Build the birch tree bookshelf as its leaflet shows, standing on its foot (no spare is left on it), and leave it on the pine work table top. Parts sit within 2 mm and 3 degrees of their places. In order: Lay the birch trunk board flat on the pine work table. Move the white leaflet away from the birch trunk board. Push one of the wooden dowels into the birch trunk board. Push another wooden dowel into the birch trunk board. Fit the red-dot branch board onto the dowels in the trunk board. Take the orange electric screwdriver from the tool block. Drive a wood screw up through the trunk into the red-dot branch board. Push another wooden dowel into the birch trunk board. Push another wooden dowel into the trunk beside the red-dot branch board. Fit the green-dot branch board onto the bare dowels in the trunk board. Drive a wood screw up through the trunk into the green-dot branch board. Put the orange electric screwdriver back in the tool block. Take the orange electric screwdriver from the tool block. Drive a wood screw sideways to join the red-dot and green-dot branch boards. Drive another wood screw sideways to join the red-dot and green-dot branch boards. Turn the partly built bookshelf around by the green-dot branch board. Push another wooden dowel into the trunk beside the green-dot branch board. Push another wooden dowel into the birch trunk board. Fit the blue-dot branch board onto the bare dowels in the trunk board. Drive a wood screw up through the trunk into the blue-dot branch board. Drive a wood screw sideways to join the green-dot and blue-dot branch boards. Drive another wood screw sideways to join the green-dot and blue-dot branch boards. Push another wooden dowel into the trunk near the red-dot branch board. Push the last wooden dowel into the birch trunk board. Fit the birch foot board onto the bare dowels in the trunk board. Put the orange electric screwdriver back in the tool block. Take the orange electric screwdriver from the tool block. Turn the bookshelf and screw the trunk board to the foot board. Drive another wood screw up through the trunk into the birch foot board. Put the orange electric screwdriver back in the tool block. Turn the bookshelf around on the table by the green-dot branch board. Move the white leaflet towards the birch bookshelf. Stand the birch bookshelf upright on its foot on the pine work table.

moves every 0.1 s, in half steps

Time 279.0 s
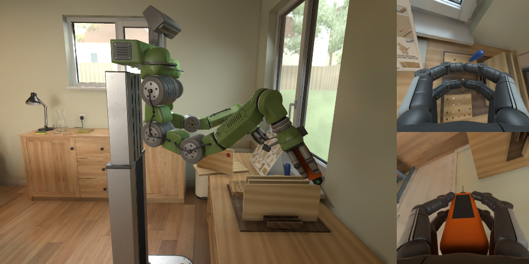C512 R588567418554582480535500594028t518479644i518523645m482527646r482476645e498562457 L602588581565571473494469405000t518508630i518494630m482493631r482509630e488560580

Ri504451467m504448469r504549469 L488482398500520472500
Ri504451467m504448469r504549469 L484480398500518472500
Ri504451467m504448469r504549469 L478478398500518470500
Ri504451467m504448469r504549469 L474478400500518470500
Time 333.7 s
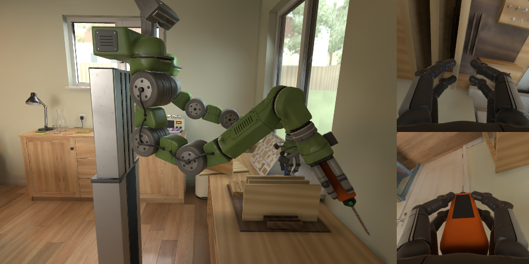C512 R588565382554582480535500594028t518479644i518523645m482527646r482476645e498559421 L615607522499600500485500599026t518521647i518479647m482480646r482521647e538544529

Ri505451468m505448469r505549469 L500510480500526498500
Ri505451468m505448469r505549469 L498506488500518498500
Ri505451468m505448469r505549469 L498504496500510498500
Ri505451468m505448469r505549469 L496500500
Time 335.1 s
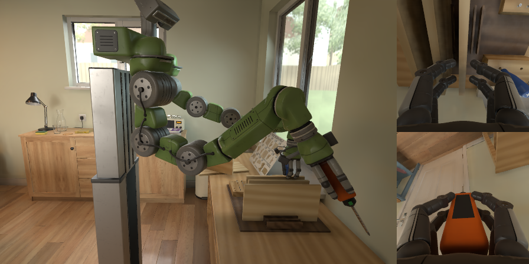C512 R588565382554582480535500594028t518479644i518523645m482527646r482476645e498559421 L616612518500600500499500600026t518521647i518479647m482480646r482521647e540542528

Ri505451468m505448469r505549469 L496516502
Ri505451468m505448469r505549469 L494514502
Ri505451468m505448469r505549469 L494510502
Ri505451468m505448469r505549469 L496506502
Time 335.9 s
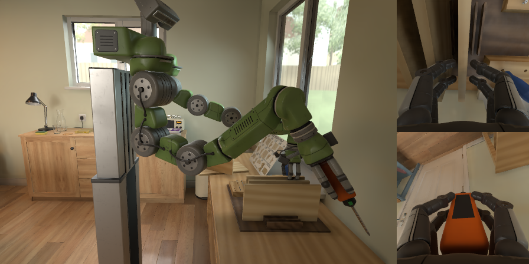C512 R588565382554582480535500594028t518479644i518523645m482527646r482476645e498559421 L617617518500600500499500600025t518520647i518480647m482480646r482521647e540541527

Ri505451468m505448469r505549469 L494498502
Ri505451468m505448469r505549469 Lt500494500i500505500m500504500r500495500
Ri505451468m505448469r505549469 Lt500494500i500505500m500504500r500495500
Ri505451468m505448469r505549469 Lt500495500i500505500m500504500r500495500
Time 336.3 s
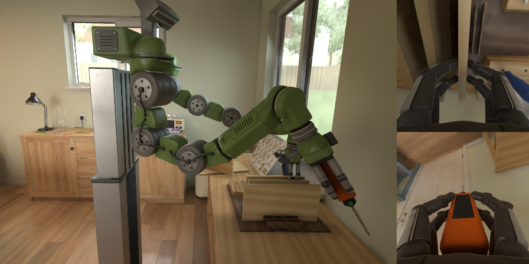C512 R588565382554582480535500594028t518479644i518523645m482527646r482476645e498559421 L617617518500600500499500600013t518513647i518485647m482484646r482515647e540541527

Ri505451468m505448469r505549469 Lt500499500i500501500m500504500r500495500
Ri505451468m505448469r505549469 Lt500500499m500499500r500495500
Ri505451468m505448469r505549469 Lt500488495i500516493m500514494r500486494
Ri505451468m505448469r505549469 Lt500473486i500535480m500533481r500467480
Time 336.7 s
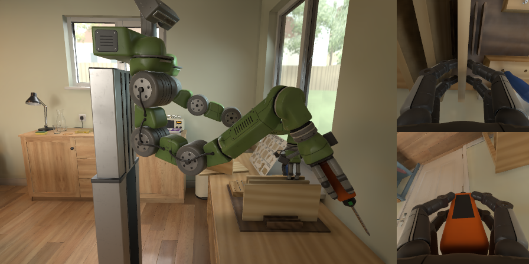C512 R588565382554582480535500594028t518479644i518523645m482527646r482476645e498559421 L617617518500600500499500600010t518512647i518486647m482485646r482512647e540541527

Ri505451468m505448469r505549469 Lt500463476i500549462m500548464r500454463
Ri505451468m505448469r505549469 Lt500463474i500550459m500549461r500453461
Ri505451468m505448469r505549469 Li500550460r500454462
Ri505451468m505448469r505549469 Lm500548462
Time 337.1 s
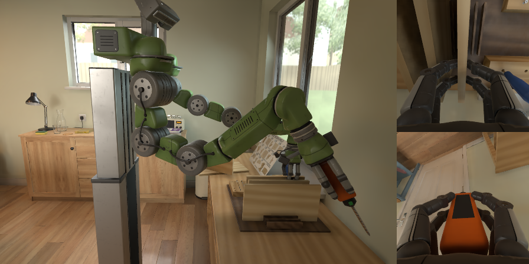C512 R588565382554582480535500594028t518479644i518523645m482527646r482476645e498559421 L617617518500600500499500600008t518510646i518487646m482487646r482510646e540541527

Ri505451468m505448469r505549469
Ri505451468m505448469r505549469
Ri505451468m505448469r505549469
Ri505451468m505448469r505549469
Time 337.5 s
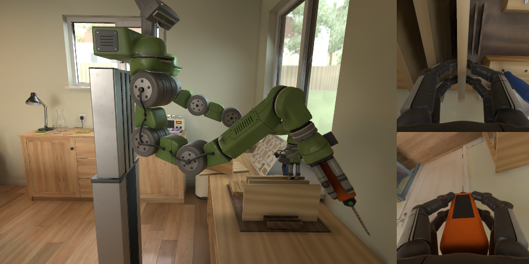C512 R588565382554582480535500594028t518479644i518523645m482527646r482476645e498559421 L617617518500600500499500600008t518510646i518486646m482487646r482510646e540541527

Ri505451468m505448469r505549469
Ri505451468m505448469r505549469
Ri505451468m505448469r505549469
Ri505451468m505448469r505549469
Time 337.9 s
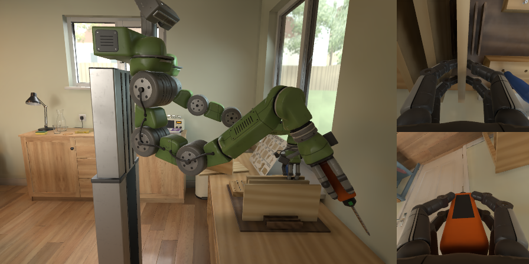C512 R588565382554582480535500594028t518479644i518523645m482527646r482476645e498559421 L617617518500600500499500600008t518510646i518486646m482487646r482510646e540541527

Ri505451468m505448469r505549469
Ri505451468m505448469r505549469
Ri505451468m505448469r505549469 L492494504
Ri505451468m505448469r505549469
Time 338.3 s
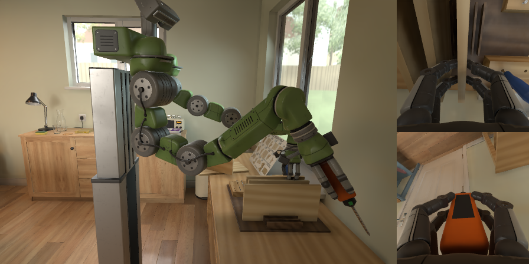C512 R588565382554582480535500594028t518479644i518523645m482527646r482476645e498559421 L616617518500600500499500600008t518510646i518486646m482487646r482510646e540542527

Ri505451468m505448469r505549469 L494494502
Ri505451468m505448469r505549469
Ri505451468m505448469r505549469
Ri505451468m505448469r505549469 L494494502
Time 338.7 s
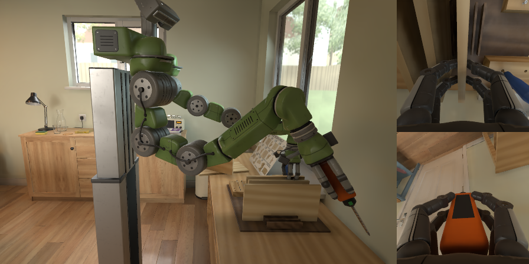C512 R588565382554582480535500594028t518479644i518523645m482527646r482476645e498559421 L616617518500600500499500600008t518510646i518486646m482487646r482510646e540542527

Ri505451468m505448469r505549469
Ri505451468m505448469r505549469
Ri505451468m505448469r505549468
Ri505451468m505448469r505549468
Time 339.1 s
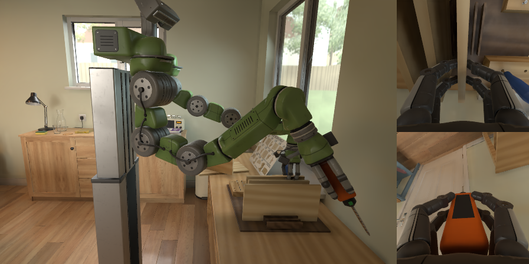C512 R588565382554582480535500594028t518479644i518523645m482527646r482476645e498559421 L616617518500600500499500600008t518510646i518486646m482487646r482510646e540542528

Ri505451468m505448469r505549469
Ri505451468m505448469r505549469
Ri505451468m505448469r505549469
Ri505451468m505448469r505549468
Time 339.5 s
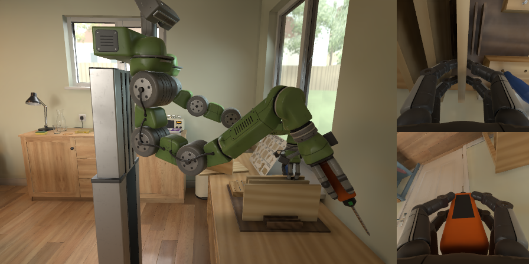C512 R588565382554582480535500594028t518479644i518523645m482527646r482476645e498559421 L616617518500600500499500600008t518510646i518486646m482487646r482510646e540542528

Ri505451468m505448469r505549468
Ri505451468m505448469r505549469 Lt500465476
Ri505451468m505448469r505549469
Ri505451468m505448469r505549469
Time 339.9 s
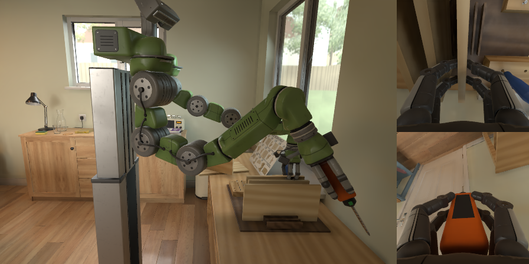C512 R588565382554582480535500594028t518479644i518523645m482527646r482476645e498559421 L616617518500600500499500600008t518510646i518487646m482487646r482510646e540542528

Ri505451468m505448469r505549468
Ri505451468m505448469r505549468
Ri505451468m505448469r505549469
Ri505451468m505448469r505549469
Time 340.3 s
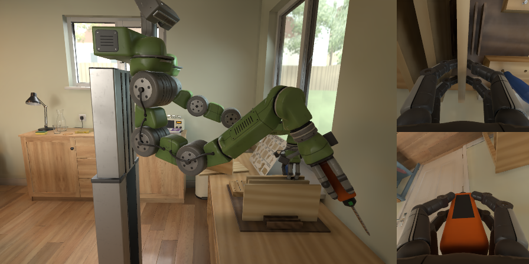C512 R588565382554582480535500594028t518479644i518523645m482527646r482476645e498559421 L616617518500600500499500600008t518510646i518487646m482487646r482510646e540542528

Ri505451468m505448469r505549469
Ri505451468m505448469r505549468
Ri505451468m505448469r505549468
Ri505451468m505448469r505549469 L494494502
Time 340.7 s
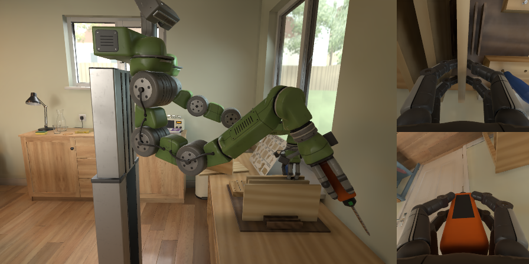C512 R588565382554582480535500594028t518479644i518523645m482527646r482476645e498559421 L616617518500600500499500600008t518510646i518487646m482487646r482510646e540542528

Ri505451468m505448469r505549469 L494486502
Ri505451468m505448469r505549469 L494476502
Ri505451468m505448469r505549468 L496464502
Ri505451468m505448469r505549468 L494454502
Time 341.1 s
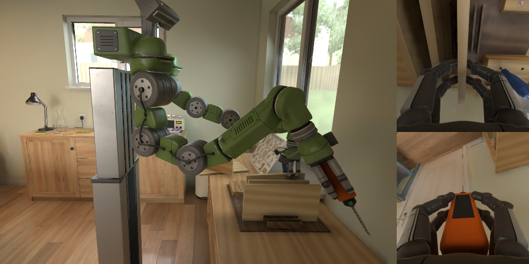C512 R588565382554582480535500594028t518479644i518523645m482527646r482476645e498559421 L617612518501600500499500600008t518510646i518487646m482487645r482510645e539544528

Ri505451468m505448469r505549469 L494434502
Ri505451468m505448469r505549469 L492414502
Ri505451468m505448469r505549469 L494396502
Ri505451468m505448469r505549468 L494386502
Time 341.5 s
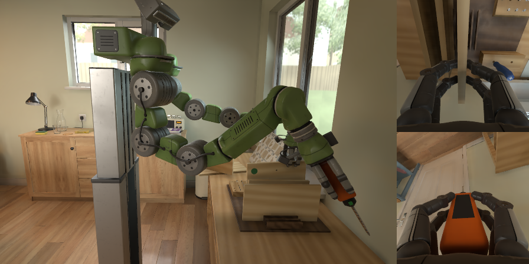C512 R588565382554582480535500594028t518479644i518523645m482527646r482476645e498559421 L616594518502600500499500600008t518510646i518487646m482487645r482510645e538542528

Ri505451468m505448469r505549468 L494382502
Ri505451468m505448469r505549469 L494384504
Ri505451468m505448469r505549469 L494388506498498504500
Ri505451468m505448469r505549469 L494396514498494504500
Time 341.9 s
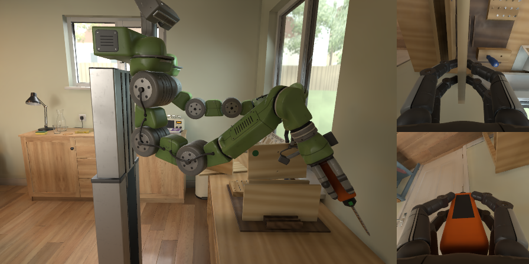C512 R588565382554582480535500594028t518479644i518523645m482527646r482476645e498559421 L616574519502600500499500600008t518510646i518487646m482487645r482510645e540530528

Ri505451468m505448469r505549468 L490418530500488504500
Ri505451468m505448469r505549468 L488440550500480502500
Ri505451468m505448469r505549469 L486466568500470502500
Ri505451468m505448469r505549469 L484482580500464504500
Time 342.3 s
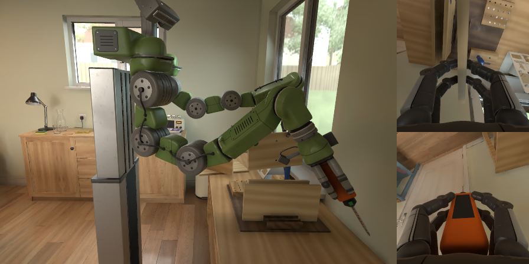C512 R588565382554582480535500594028t518479644i518523645m482527646r482476645e498559421 L615562530502600500481500598008t518510646i518487646m482487645r482510645e539521532

Ri505451468m505448469r505549469 L482492584500462504500
Ri505451468m505448469r505549468 L484492582500462502500
Ri505451468m505448469r505549468 L486494578500462502500
Ri505451468m505448469r505549469 L486492572500462502500
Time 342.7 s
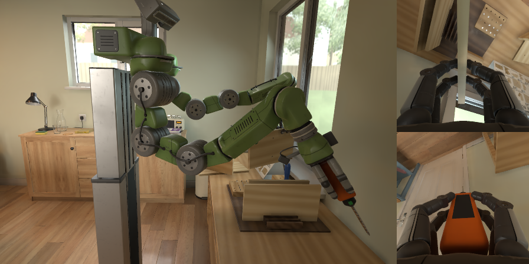C512 R588565382554582480535500594028t518479644i518523645m482527646r482476645e498559421 L613561546501600501455500589008t518510646i518487646m482487645r482510645e537520540

Ri505451468m505448469r505549469 L486492568500462502500
Ri505451468m505448469r505549469 L488492566500462502500i500550459
Ri505451468m505448469r505549468 L490492564500462502500
Ri505451468m505448469r505549468 L490492558498462500500
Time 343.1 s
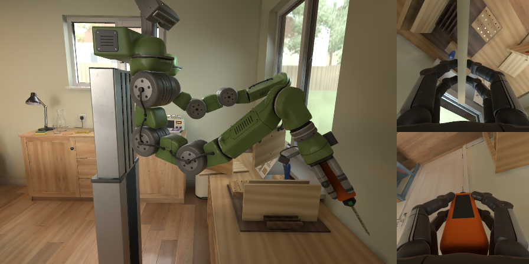C512 R588565382554582480535500594028t518479644i518523645m482527646r482476645e498559421 L611561560501600501432500573008t518510646i518487646m482487645r482510645e536518547

Ri505451468m505448469r505549468 L492492552498462500500
Ri505451468m505448469r505549469 L494492548500464502500
Ri505451468m505448469r505549469 L494492546500464502500
Ri505451468m505448469r505549469 L496492542498462500500
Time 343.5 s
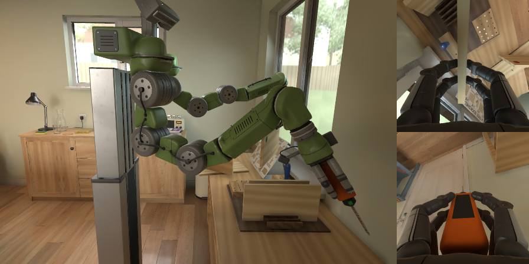C512 R588565382554582480535500594028t518479644i518523645m482527646r482476645e498559421 L611560570501600502415500552008t518510646i518487646m482487645r482510645e536515552

Ri505451468m505448469r505549468 L496492538498462500500
Ri505451468m505448469r505549468 L498492534498462500500
Ri505451468m505448469r505549468 L496492532500462500500
Ri505451468m505448469r505549469 L498492530500462498500
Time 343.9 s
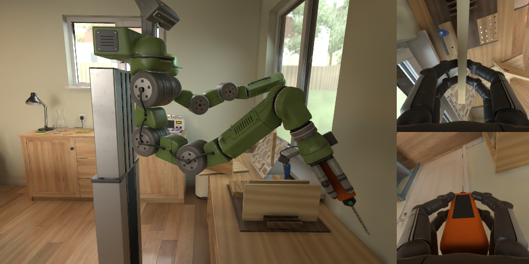C512 R588565382554582480535500594028t518479644i518523645m482527646r482476645e498559421 L611560578500600502403500526008t518510646i518487646m482487645r482510645e537511556

Ri505451468m505448469r505549469 L496492530498462498500
Ri505451468m505448469r505549469 L494492530498462500500
Ri505451468m505448469r505549468 L494488530498462500500
Ri505451468m505448469r505549468 L494488528498464498500
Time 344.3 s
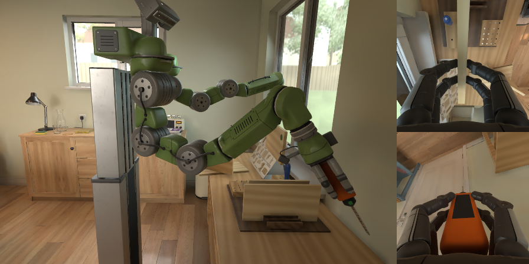C512 R588565382554582480535500594028t518479644i518523645m482527646r482476645e498559421 L611559584500600502400500498008t518510646i518487646m482487645r482510645e537508560

Ri505451468m505448469r505549468 L492490530498464498500
Ri505451468m505448469r505549469 L488490532498462498500
Ri505451468m505448469r505549469 L486486534498462498500
Ri505451468m505448469r505549469 L482486538498462498500
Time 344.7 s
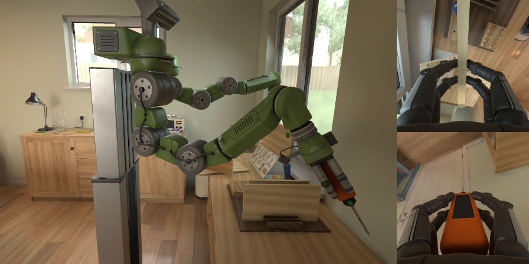C512 R588565382554582480535500594028t518479644i518523645m482527646r482476645e498559421 L610557591500600502404501471008t518510646i518487646m482487645r482510645e537504563

Ri505451468m505448469r505549468 L480486540498462498500
Ri505451468m505448469r505549468 L482488536498466498500
Ri505451468m505448469r505549468 L486490522498480498500
Ri505451468m505448469r505549469
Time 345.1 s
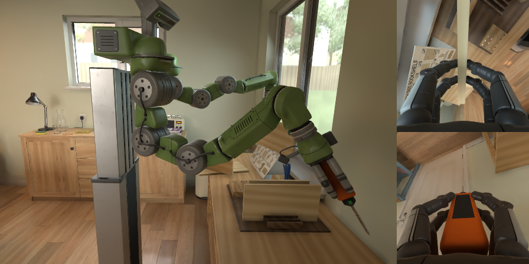C512 R588565382554582480535500594028t518479644i518523645m482527646r482476645e498559421 L608556598500600502412501453008t518510646i518487646m482487645r482510645e536503567

Ri505451468m505448469r505549469
Ri505451468m505448469r505549468
Ri505451468m505448469r505549468 L496494498498500498500
Ri505451468m505448469r505549468
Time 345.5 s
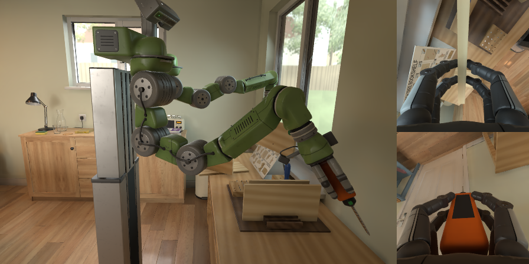C512 R588565382554582480535500594028t518479644i518523645m482527646r482476645e498559421 L608556598500600502412501453008t518510646i518487646m482487645r482510645e536503567

Ri505451468m505448469r505549469e504496500 L488492512498490496500e498510508
Ri505451468m505448469r505549469 L478488532498476496500e494512518
Ri505451468m505448469r505549468e504496500 L468486548498466498500e492514526
Ri505451468m505448469r505549468e504494500 L466484554498462498500e494514530
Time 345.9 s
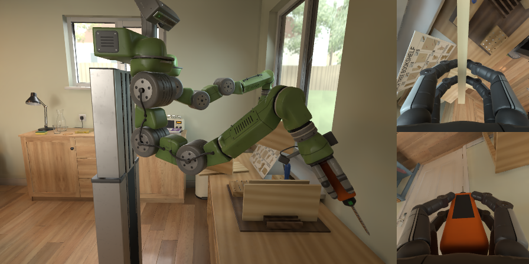C512 R588565382554582480534500594028t518479644i518523645m482527646r482476645e498559421 L604555605501600502422502438008t518510646i518487646m482487645r482510645e534505570

Ri505451468m505448469r505549468e502494500 L464486558498462498500e492516532
Ri505451468m505448469r505549469e502494500 L462488558498462498500e490514532
Ri505451468m505448469r505549469e502494500 L458488560498462498500e488514534
Ri505451468m505448469r505549468e502494500 L456486562498462496500e486510534
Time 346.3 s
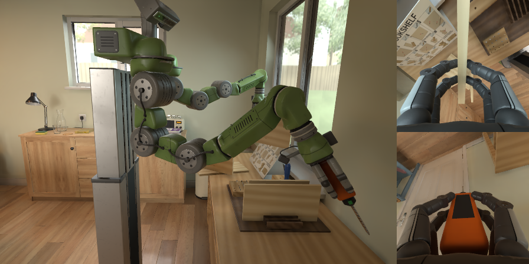C512 R588565382554582480534500594028t518479644i518523645m482527646r482476645e497558422 L597553618501600502442502418008t518510646i518487646m482487645r482510645e531509577

Ri505451468m505448469r505549468 L454486564498462496500
Ri505451468m505448469r505549468 L452486564498462498500i500550458r500455464
Ri505451468m505448469r505549469 L450486564500462498500
Ri505451468m505448469r505549469 L450488562500462496500
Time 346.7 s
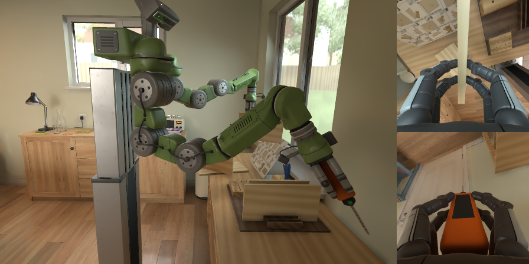C512 R588565383554582480535500594028t518479644i518523645m482527646r482476645e497557422 L587552632501600502467502406008t518510646i518487646m482487645r482510645e527507584

Ri505451468m505448469r505549468e504496500 L450490560500462496500e478506532
Ri505451468m505448469r505549468 L448492560500462496500e480512534
Ri505451468m505448469r505549468 L448494558500464496500
Ri505451468m505448469r505549469 L450494556500462496500
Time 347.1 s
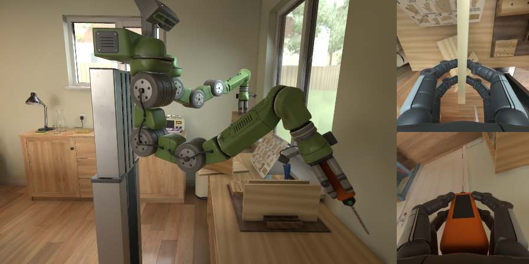C512 R588565383554582480535500594028t518479644i518523645m482527646r482476645e497557422 L578552644501600502491502400008t518510646i518487646m482487645r482510645e522508591

Ri505451468m505448469r505549469 L450496552500462496500
Ri505451468m505448469r505549468 L450498546500462496500
Ri505451468m505448469r505549468 L452500542500462496500
Ri505451468m505448469r505549468e504496500 L452500540500462498500e480512520
